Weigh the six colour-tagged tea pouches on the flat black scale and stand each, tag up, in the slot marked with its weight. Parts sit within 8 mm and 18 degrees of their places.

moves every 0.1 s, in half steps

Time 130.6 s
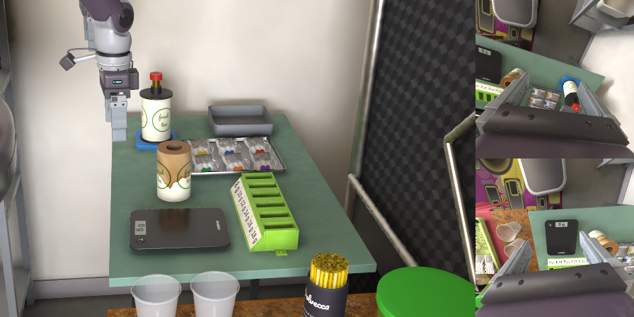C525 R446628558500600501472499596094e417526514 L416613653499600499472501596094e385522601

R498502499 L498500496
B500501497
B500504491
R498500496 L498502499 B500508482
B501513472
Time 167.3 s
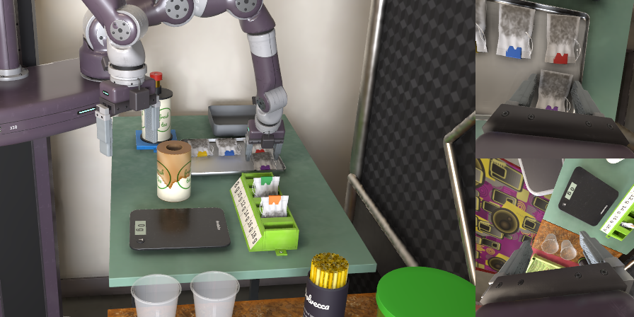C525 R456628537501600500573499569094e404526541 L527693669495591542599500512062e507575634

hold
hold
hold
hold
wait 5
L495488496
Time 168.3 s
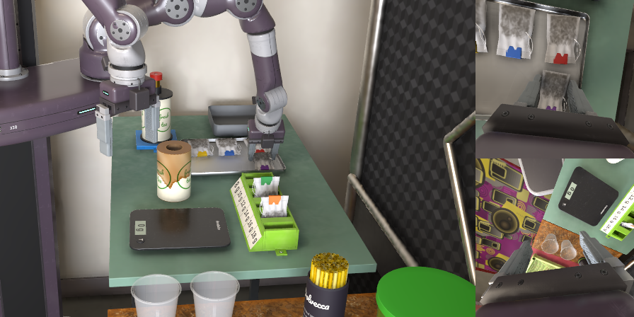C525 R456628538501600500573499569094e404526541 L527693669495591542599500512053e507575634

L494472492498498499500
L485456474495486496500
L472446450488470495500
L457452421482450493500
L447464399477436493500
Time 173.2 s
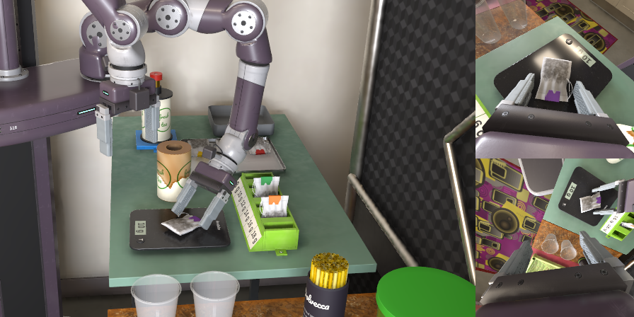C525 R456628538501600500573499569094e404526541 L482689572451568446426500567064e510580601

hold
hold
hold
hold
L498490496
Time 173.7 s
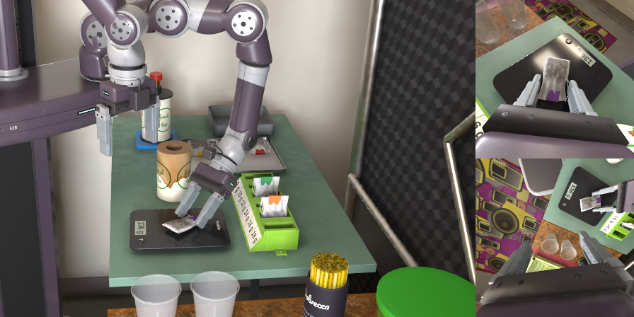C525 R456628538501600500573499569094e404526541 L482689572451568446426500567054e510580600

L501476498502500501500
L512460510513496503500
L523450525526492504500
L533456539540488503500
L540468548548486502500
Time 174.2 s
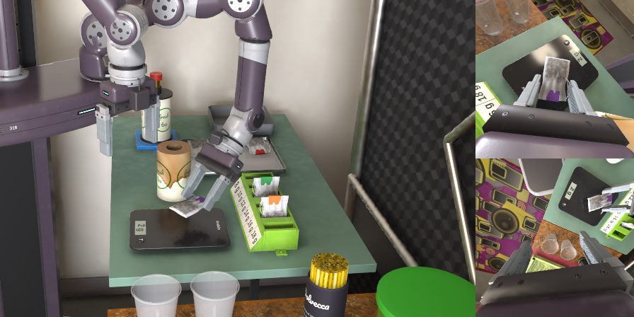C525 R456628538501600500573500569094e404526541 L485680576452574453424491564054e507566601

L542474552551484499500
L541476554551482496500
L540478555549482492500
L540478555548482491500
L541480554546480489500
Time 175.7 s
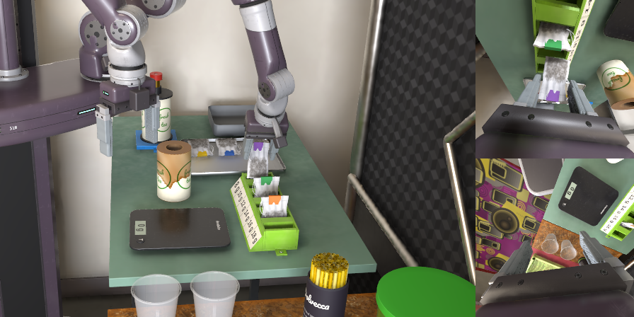C525 R456628537501600500573499569094e404526541 L523667613491591541401496486054e499551594

L513508498
L503504497503500497500
hold
hold
hold
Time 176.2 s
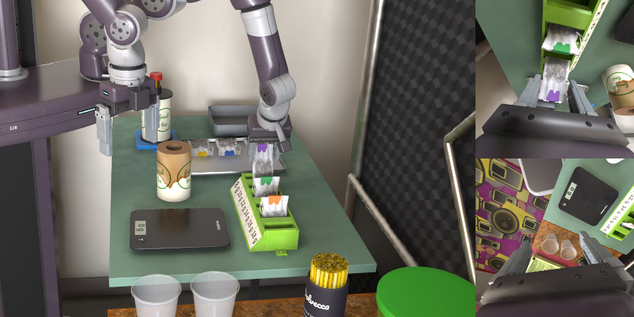C525 R456628538501600500573499569094e404526541 L525667613493590543401500485054e499553593

L501508498
L500516500
L501526496498500499500
L501534490496500499500
L503536484493500499500
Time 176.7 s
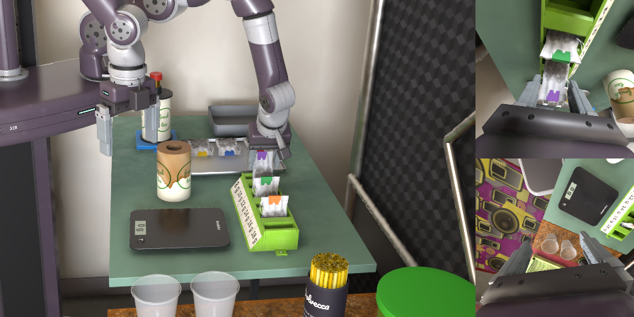C525 R456628538501600500573499569094e404526541 L525673612493591541401500485054e501556592

L503534481489500498500
L501530480486500498500
L501526480484500497500
L503520484487500497500
L502514489490500499520
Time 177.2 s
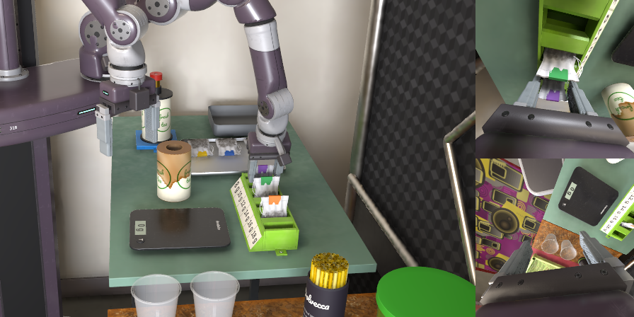C525 R456628538501600500573499569094e404526541 L525680609495595530401500484054e503560593

hold
hold
hold
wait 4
L499486492
L498466487500504500500
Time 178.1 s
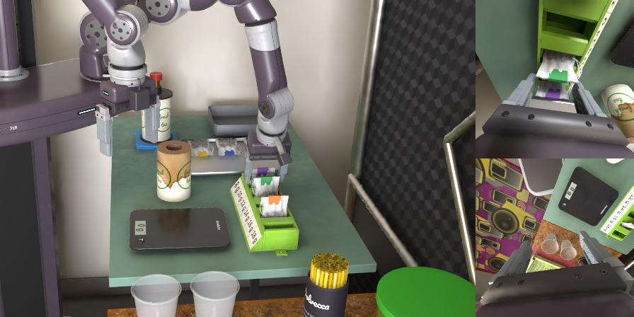C525 R456628538501600500573500569094e404526541 L526679608495596529401500484074e503559594

L493448496500518503500
L481442513501534508500
L468456541501554517500
L461478564505570522500
L457494574505576525500
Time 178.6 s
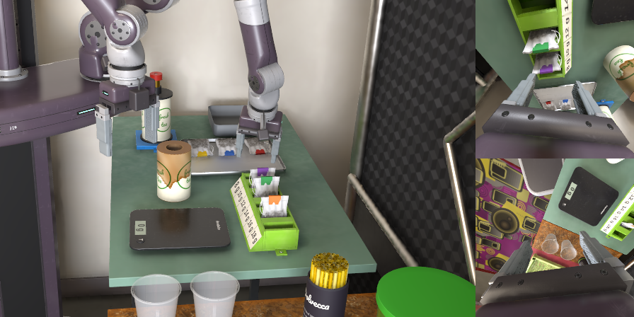C525 R456628538501600500573499569094e404526541 L520667615497595531403490523074e496546599

L457502574505576528500
L457508574505576531500
L457512574504576532497
L459514575503576534500
L460516574503576534500
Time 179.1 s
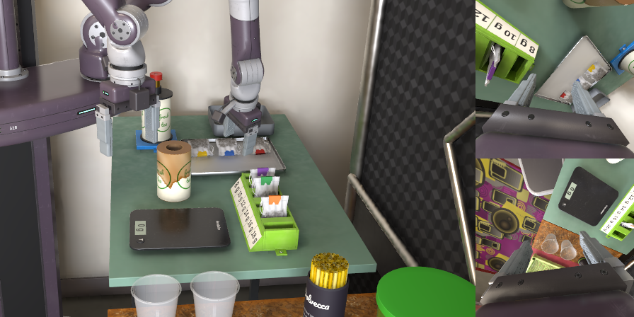C525 R456628537501600500573499569094e404526541 L509668636494594535447468578071e497545612

L460518574501576535500
L463518574500574534500
L464518572500574534500
L464518572500574534500
L466518573498574533500
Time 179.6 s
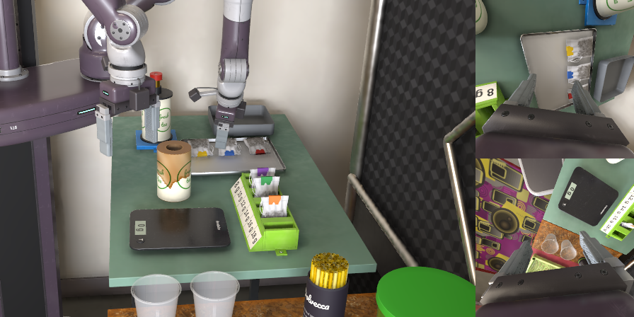C525 R456628538501600500573499569094e404526541 L499672656490592538521465591071e497549628

L466520573498574533500
L463522574497576534500
L463522571497574534500
L464524569497574531500
L465526568498574530500
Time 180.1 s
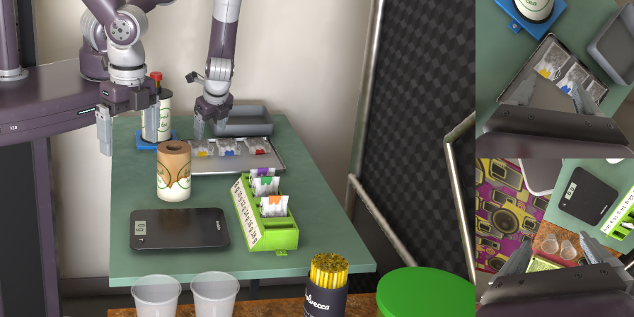C525 R456628538501600500573499569094e404526541 L489678675490591539582485555071e493554647

L470522556499562526500
L475516542499548520500
L483510523501530511500
L493506508502512504500
hold
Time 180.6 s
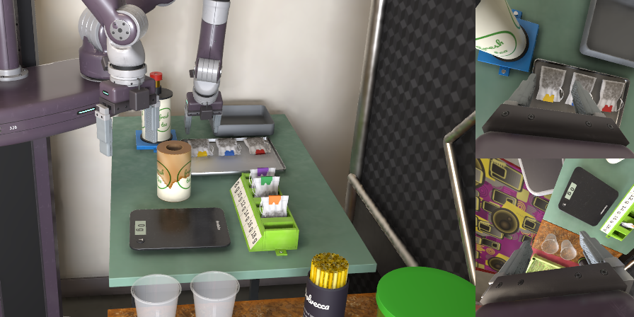C525 R456628538501600500573499569094e404526541 L484681685492591541598499521071e488558657

L500502497500500500500
hold
hold
L498508496
L497518497502500501500
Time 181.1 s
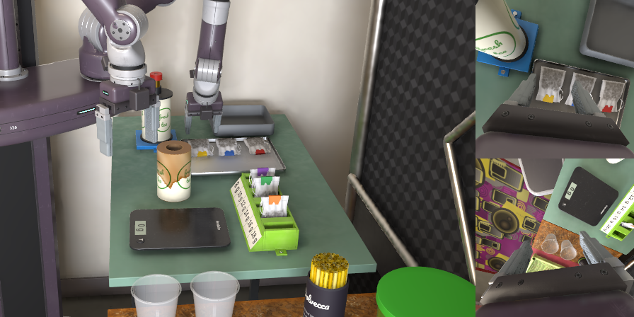C525 R456628538501600500573499569094e404526541 L484682685492591541598500521071e488559658

L494530500502502501500
L493538502
L493540505
L495538506
L497528503
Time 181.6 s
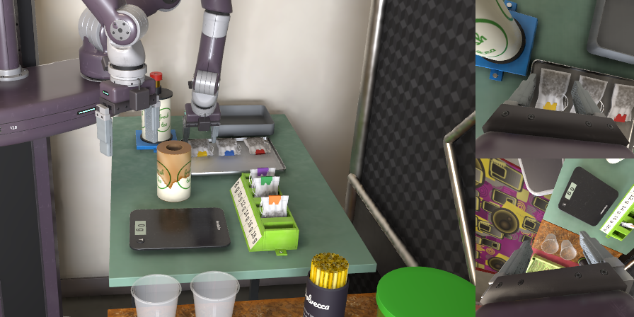C525 R456628538501600500573499569094e404526541 L483691687491591541598500520071e489568661

L500518500
hold
hold
hold
L498502496502500501482
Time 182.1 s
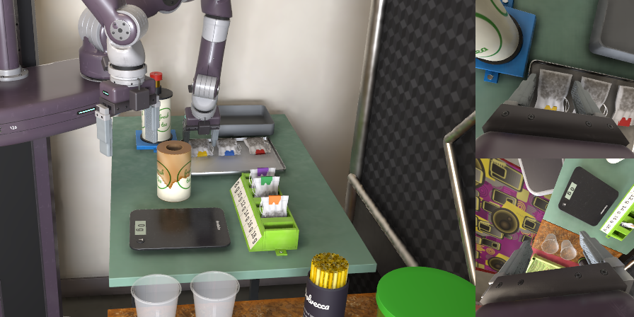C525 R456628538501600500573499569094e404526541 L483693688492591541598500520071e490570662

hold
hold
L500500497
hold
hold
hold
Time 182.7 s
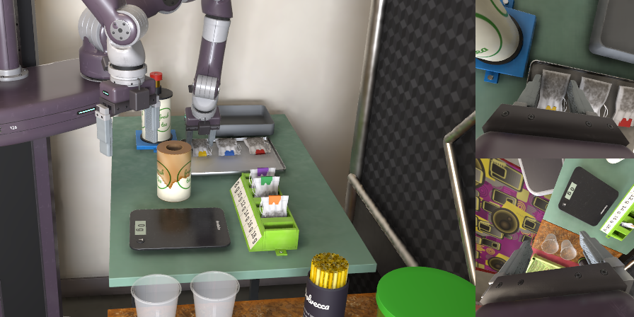C525 R456628538501600500573499569094e404526541 L483693688491590542598500520053e490570662

L498490496
L499476492
L505460475498490499500
L509452453497476497500
L519460426497462497500
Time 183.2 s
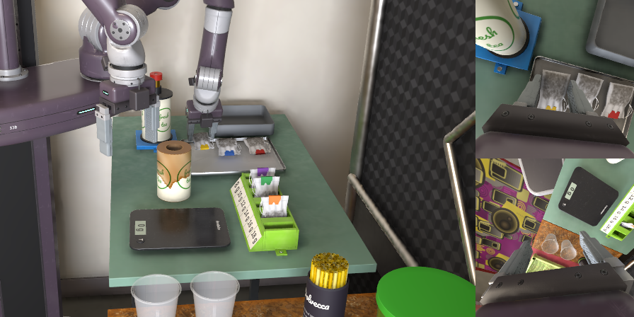C525 R456628538501600500573500569094e404526541 L484685684489591540596500527053e491562657

L524474405495452496500
L525482395497446495500
L523486393495446493500
L522488392495446493500
L520490391494446492500
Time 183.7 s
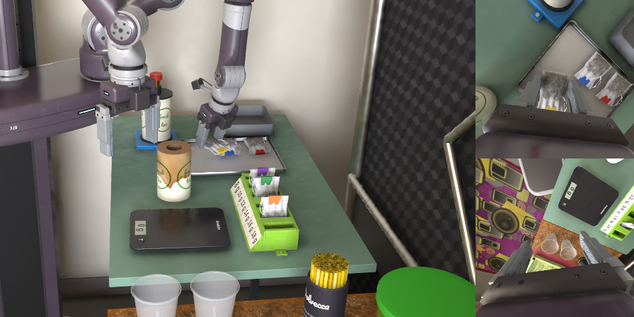C525 R456628538501600500573500569094e404526541 L491679658477592530573496568053e499555635

L517492391494448492500
L515494391492448493500
L513498393491450495500
L509500394491450495500
L505502393490450497500
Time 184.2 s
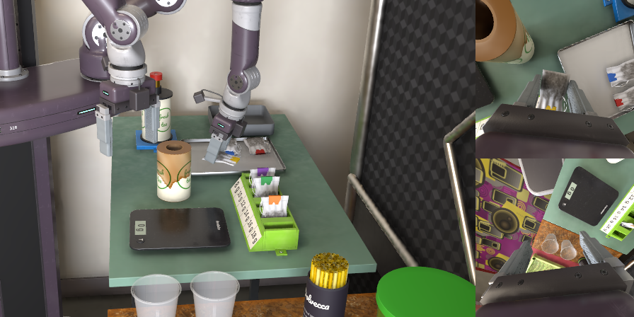C525 R456628537501600500573500569094e404526541 L495677631472595514535496594053e502552618

L502504393489450498500
L495506393486448501500
L489508393486448504500
L482510395489450506500
L477512401491452508500
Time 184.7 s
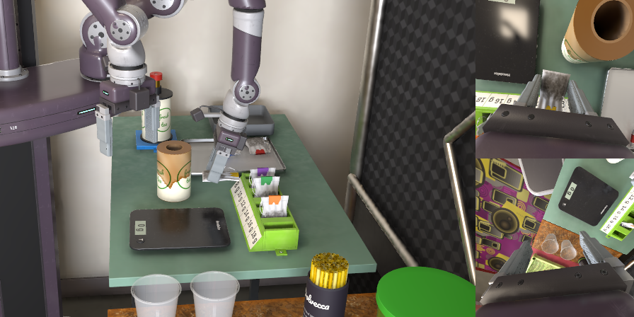C525 R456628538501600500573500569094e404526541 L493678604469595493489504599053e502554605

L470512406492452509500
L466512408492452509500
L462512409495452509500
L461512411497452510500
L459514412499452510500
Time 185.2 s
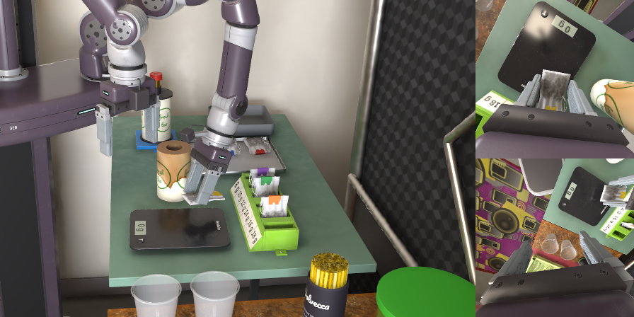C525 R456628538501600500573500569094e404526541 L484681581469592476448505586053e501558591

Re501502511 L460520418499454510500e498528459
L467532434499464507500
L478542455498476506500
L490538475499486504500
L498526490499494502525
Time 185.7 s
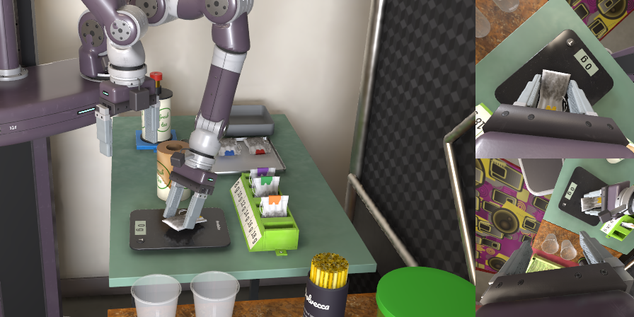C525 R456628537501600500573500569094e404526541 L476688567471590468427500569053e499567579

L500514497
hold
hold
hold
hold
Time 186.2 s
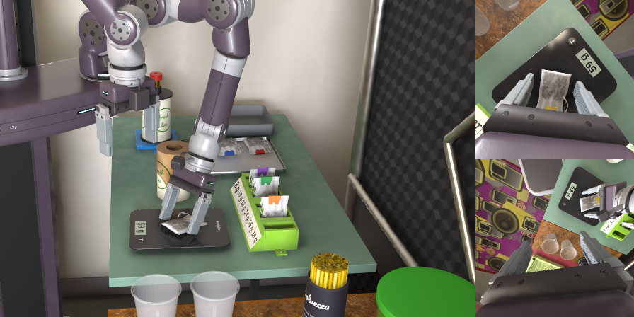C525 R456628537501600500573499569094e404526541 L476690567471590467426501567078e499569579

hold
L503502500497500503500
L506500502493500508500
L512498508485500514500
L515498513479500519500
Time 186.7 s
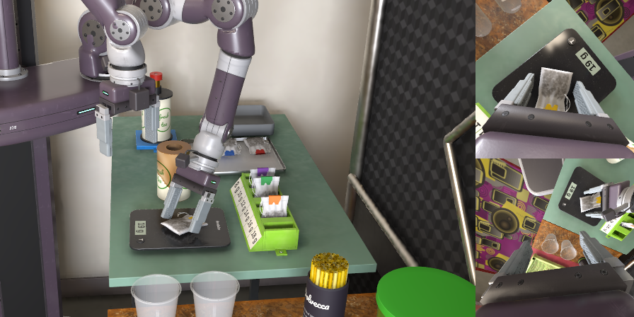C525 R456628537501600500573499569094e404526541 L478689568466586462426501567078e503570584

L517500517476500522500
L517500517478502523500
L515500513480502520500
L509502511485500514500
L505502504493500508500
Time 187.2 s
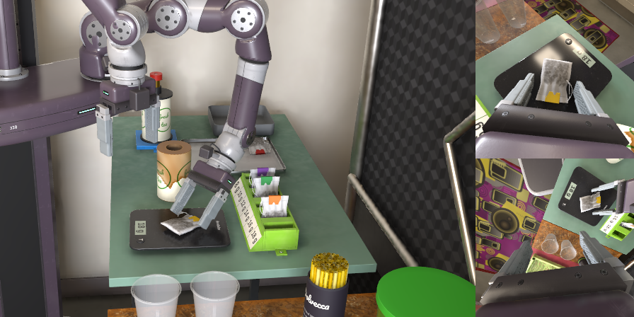C525 R456628538501600500573499569094e404526541 L482689572452570447426501567078e510578600

L501502498497500503500
hold
hold
hold
L500506497
L498508496500502503475
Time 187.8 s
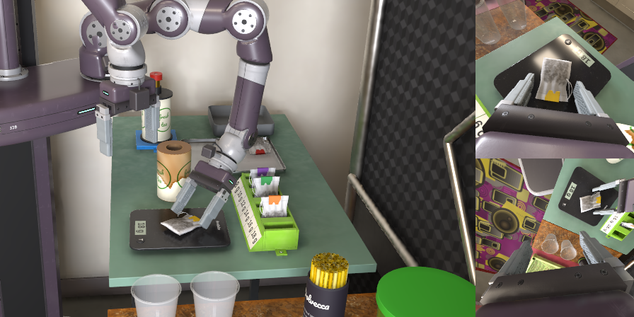C525 R456628538501600500573499569094e404526541 L482689572451569446426501567078e510579601

L498508496
hold
hold
hold
hold
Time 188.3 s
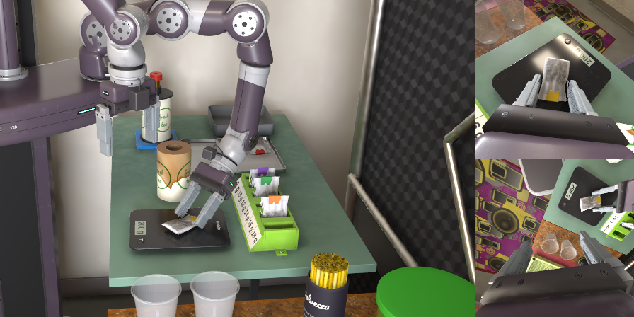C525 R456628538501600500573499569094e404526541 L482689572450568446427500568054e510580600

L498494496
L500482494501500498500
L508464494506498500500
L519452493514494502500
L539454491528488501500
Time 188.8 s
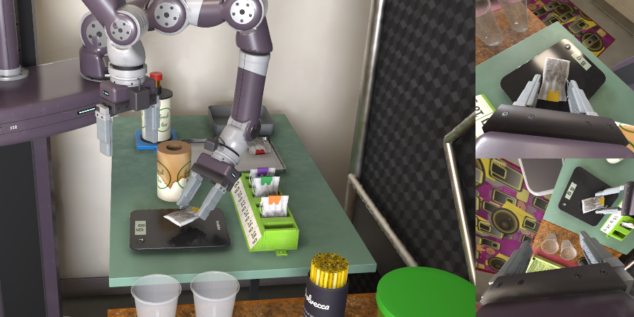C525 R456628538501600500573500569094e404526541 L483684572451570448426498567054e508572599

L553462488538484501500
L559468487543480500500
L561472487542478497500
L559472487541476493500
L556474487539476491500
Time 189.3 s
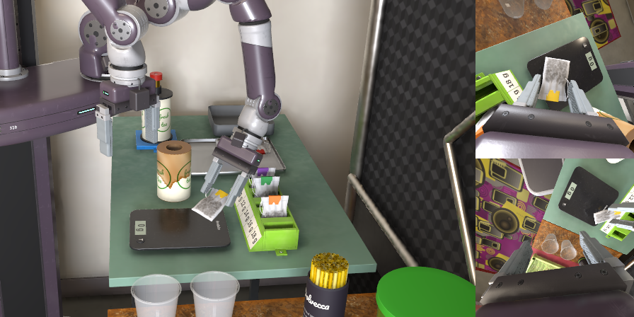C525 R456628537501600500573500569094e404526541 L499673570460587470415477546054e501557590

L556474487539476489500
L556478487537476487500
L557482489537474484500
L559486490536472483500
L560490491534470479500
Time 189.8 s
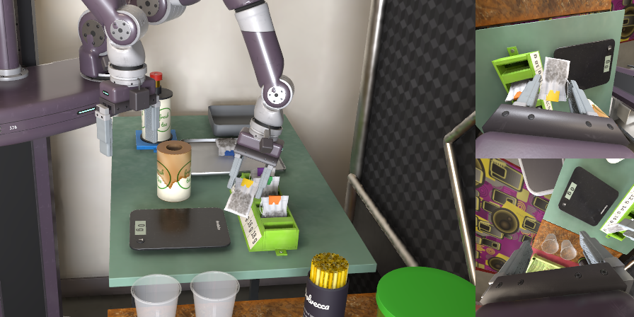C525 R456628537501600500573500569094e404526541 L514667568476597494404477517054e495552583

L563496494535470478500
L562504495534470476500
L557510499531472476500
L543514502525478480500
L527514505520486486500
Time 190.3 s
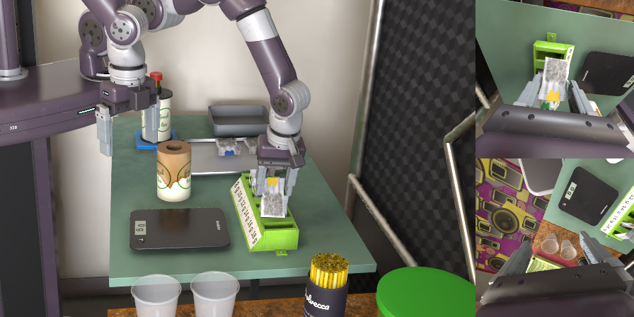C525 R456628537501600500573499569094e404526541 L529667568494598519401496489054e494557576

L513512506512492492500
L504508501505496497500
hold
hold
L500502497
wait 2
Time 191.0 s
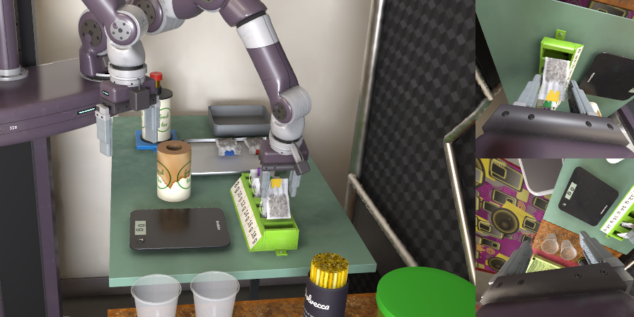C525 R456628537501600500573499569094e404526541 L531668569497597524401500485054e495559574

L501510498
L503516497
L504526493
L505534485
L504538480
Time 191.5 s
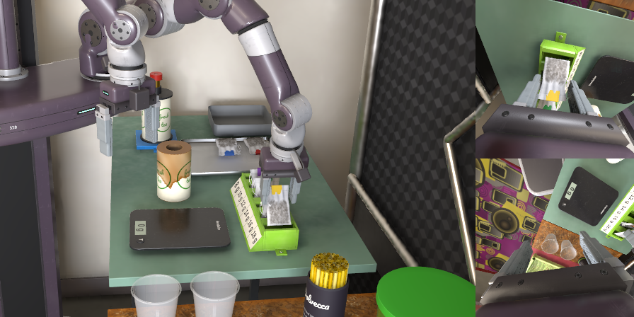C525 R456628538501600500573499569094e404526541 L532673568496597524401500485054e496563573

L505534475
L504528474
L504522474
L504516477
L503512481500500500520
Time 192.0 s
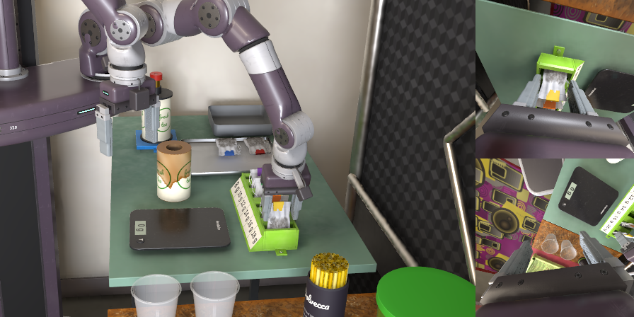C525 R456628537501600500573499569094e404526542 L533679562496597524401500485054e497571569

hold
hold
hold
hold
hold
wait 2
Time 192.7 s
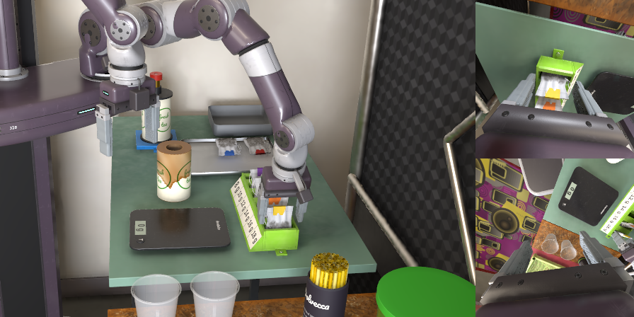C525 R456628537501600500573499569094e404526541 L533680561496597524401500485074e496572569

L501492493
L501476490
L498456496499508502500
L494444510499520504500
L484454547501542508500
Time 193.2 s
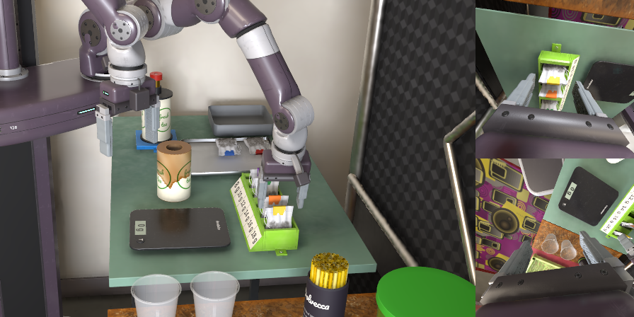C525 R456628537501600500573499569094e404526541 L532670563497597523400498495074e494564570

L476472583502562510500
L470484606504572514500
L467490614506576518500
L466492619507580522500
L468492620510580525500
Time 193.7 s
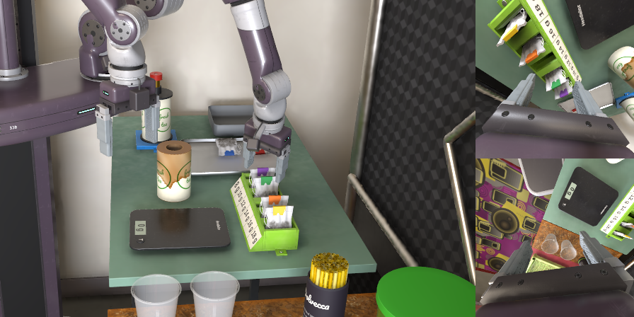C525 R456628538501600500573499569094e404526541 L524665592500596526421484560074e493549584

L470494617512578526500
L472498616511576528500
L472504618509578529500
L472508618506576529497
L472512618505576531500
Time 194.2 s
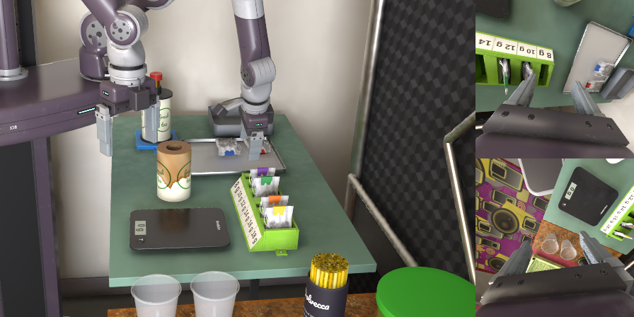C525 R456628538501600500573499569094e404526541 L516665624497595532485468593071e495544602

L475514618505576531500
L478520618505578534500
L479526616505576534500
L479530614504574532500
L477532615504576532500
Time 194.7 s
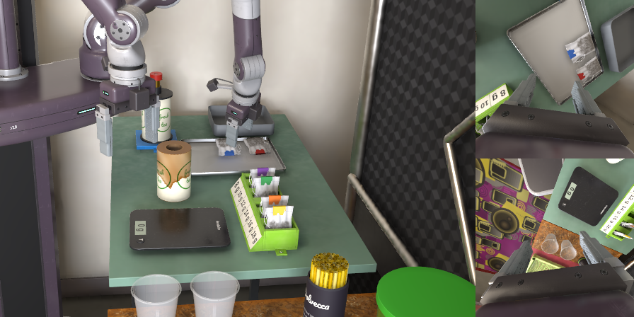C525 R456628538501600500573499569094e404526541 L510671655493593536557474578071e498548624

L476534617504576532500
L477536615504576532500
L478534605502572531500
L479532595502566528500
L483524572501550520500
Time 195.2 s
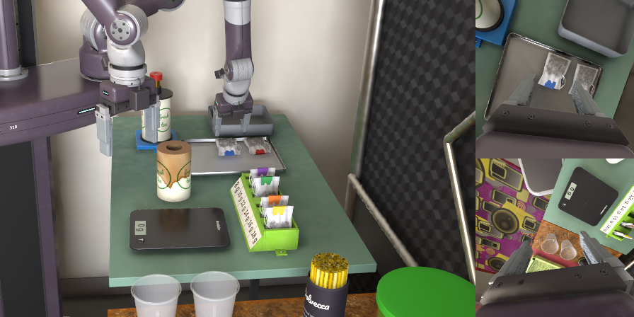C525 R456628538501600500573499569094e404526541 L504680682493591540596496526071e496557646

L488518548502532513500
L493510523503516505500
L496504507503508503500
hold
hold
hold
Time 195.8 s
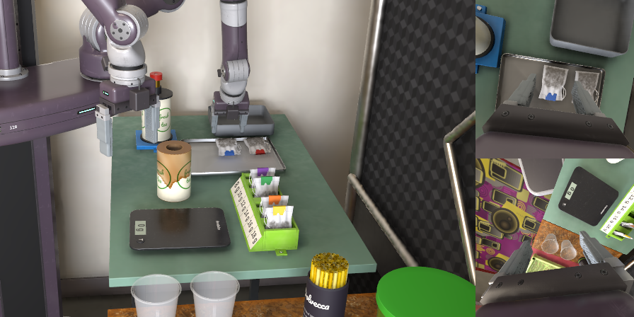C525 R456628537501600500573499569094e404526541 L503681688494591542599500515071e494559652

L498510499
L497520503
L496532507500502500500
L497540510
L499542510
